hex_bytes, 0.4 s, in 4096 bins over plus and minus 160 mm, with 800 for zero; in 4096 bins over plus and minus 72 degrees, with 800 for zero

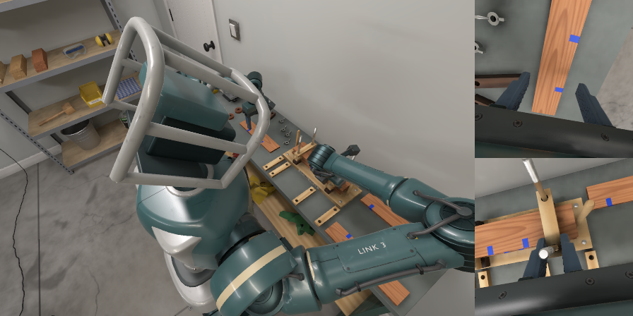R 263 651 428, 42 87 26, 54 -1 -84, 21. L 14 677 771, 0 100 0, -84 0 -54, 70. Base. Camera 750, -8 76 64, 99 11 0

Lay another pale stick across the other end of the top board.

7AE7FC898800800800FFF8008008008008008005CE800800800
